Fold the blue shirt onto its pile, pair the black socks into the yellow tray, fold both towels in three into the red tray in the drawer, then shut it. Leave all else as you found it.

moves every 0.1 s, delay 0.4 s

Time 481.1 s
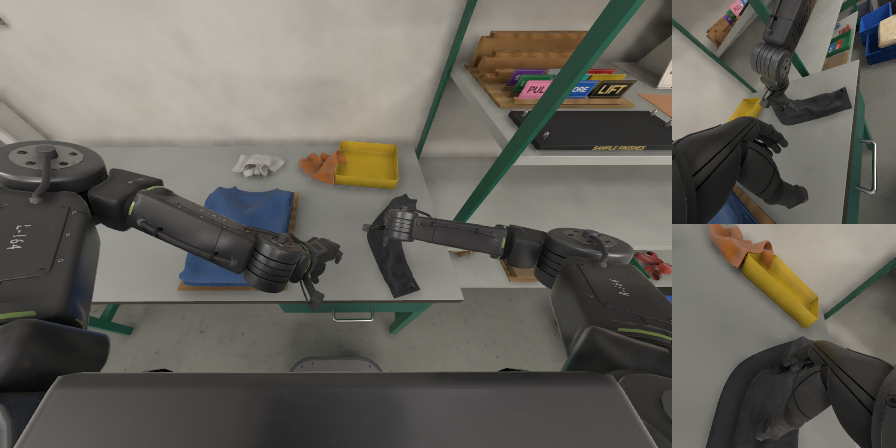C555 R542651349500600500523500597075t512495604i518583605m504583605r489583602l476583588e599583288 L495620303500600500436500423054t513494605i518427606m503427605r489426602l477425592e410553302 E500554

Ri500499500
R500502499
Rt501500500m500499501
Rt501502500i500498500m500497501r500498500l500499501
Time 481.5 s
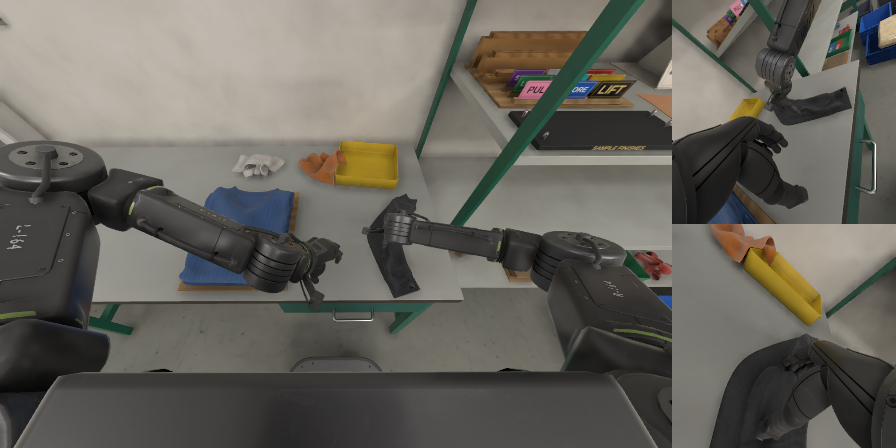C555 R542654349500600501523499597076t512495604i517584605m503584605r489583602l476583588e598585288 L495620303500600500436500423054t513494605i518427606m503427605r489426602l477425592e410553302 E500554

Rt501505500i500494500m500494500r500495500l500496502
Rt500506500m500495500r500495500
Rt500506500i500494500m500495500r500495500
Rt500507500i500494500m500494500r500495500l501496502
Rt500507500i500494500r500495500l501496502
Rt500507501i500493501m500494501r500495500l500496501
Rt501507501i500493501m500494501r500495500l500496501
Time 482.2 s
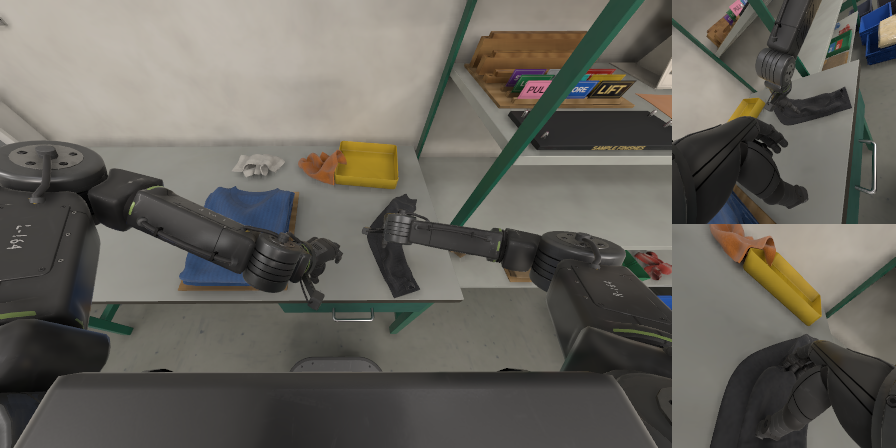C555 R542654349500600501523499597071t512497604i517580605m503582605r489579602l476580590e598585288 L495620303500600500436500423054t513494605i518427606m503427605r489426602l477425592e410553303 E500554

Ri500494500r500495500l500496500
Ri500496500m500495500r500495500l500498499
Ri500496500m500495500r500495500
Ri500495500m500495500r500495500
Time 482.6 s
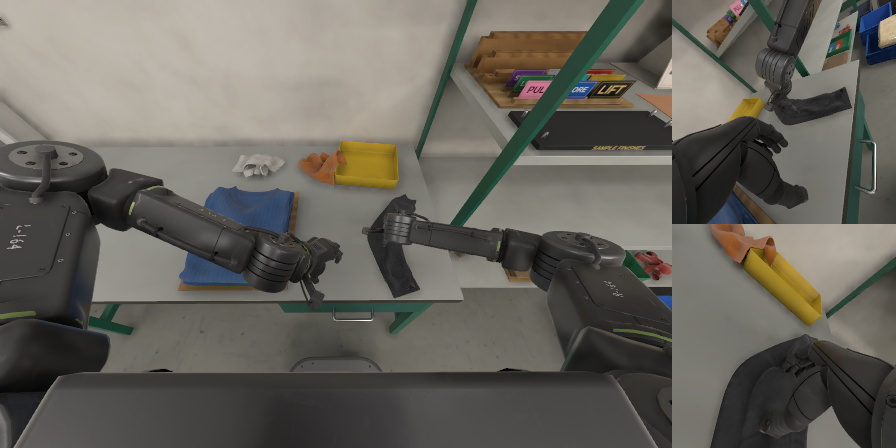C555 R542654349500600501523499597063t512501604i517575605m503579605r489574602l477575592e598585288 L495620303500600500436500423054t513494605i518427606m503427605r489426602l477425592e410553303 E500554

Rm500495500r500495500l499498499
Rm500495500r500495500l499495500
Rt501500500i500495500m500495500r500495500l500494500
Rm500495500r500495500l500494500
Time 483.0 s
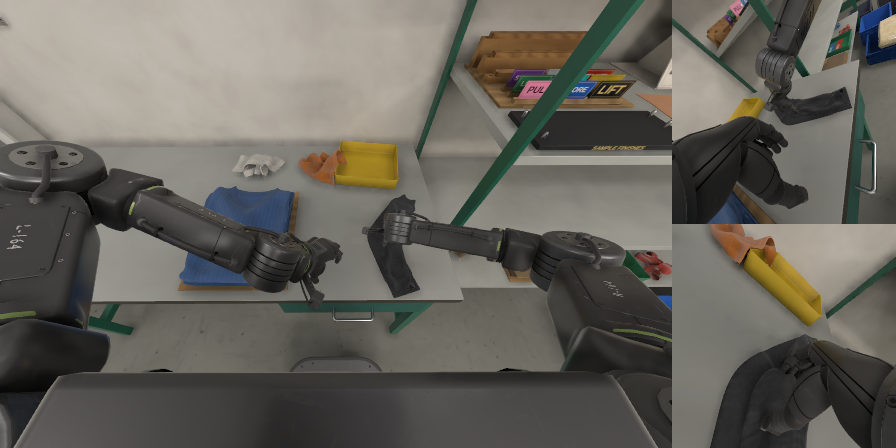C555 R542654349500600501523499597059t512503605i517572605m503577605r490569602l478570593e598585288 L495620303500600500436500423054t513494605i518427606m503427605r489426602l477425592e410553303 E500554

Ri500495500m500495500r500495500l500494500
Ri500495500m500495500r500495500l500495500
Rm500495500r500495500l500495500
Ri500495500r500495500l500495500
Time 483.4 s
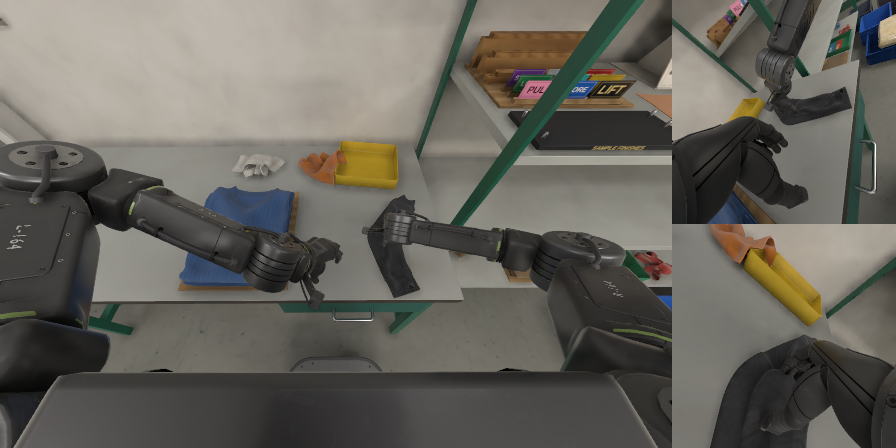C555 R542654349500600501523499597056t512503605i517569605m503574605r490562602l477566592e598585288 L495620303500600500436500423054t513494605i518427606m503427605r489426602l477425592e410553303 E500554

Ri500495500m500495500r500495500l500495500
Ri500495500m500495500r500495500l500495500
Ri500494500r500495500l500495500
Rm500495500r500495500l500495500
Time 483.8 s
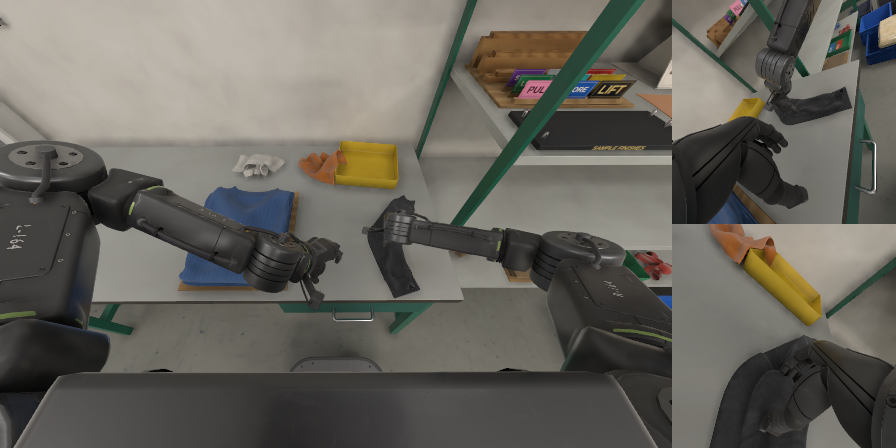C555 R542654349500600501523499597054t512502604i517567605m503571605r490557602l477560591e598585288 L495620303500600500436500423054t513494605i518427606m503427605r489426602l477425592e410553302 E500554

Ri500494500m500495500r500495500l500495500
Rt500501500i500493499m500495500r500494500l500495500
Ri500493499m500495500r500494500l500495500
Ri500493499m500495500r500494500l501495500
